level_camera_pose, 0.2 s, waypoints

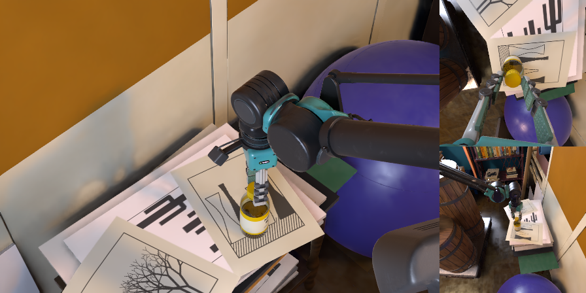R 52 1165 786, 0 100 0, -21 0 98, 40. Camera 1937, -1 80 60, 100 2 0
R513791446500600500479500598040

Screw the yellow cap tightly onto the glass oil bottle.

R513788446
